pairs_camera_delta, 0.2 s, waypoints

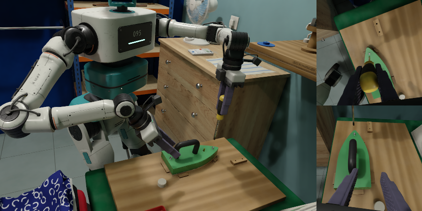R 55 155 856, 61 60 52, 23 49 -84, 51. L 244 13 914, -7 87 49, 20 49 -85, 29. Base. Camera 1395, 7 -87 -49

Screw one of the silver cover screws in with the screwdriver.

R: position x=-32 y=+58 z=-10 rotation rx=-1.1 ry=+2.8 rz=+5.1 | L: position x=+0 y=+9 z=+5 rotation rx=+1.9 ry=-24.0 rz=-13.4 grip=-29 | base forward=+0 left=+0 turn_left=+0.0
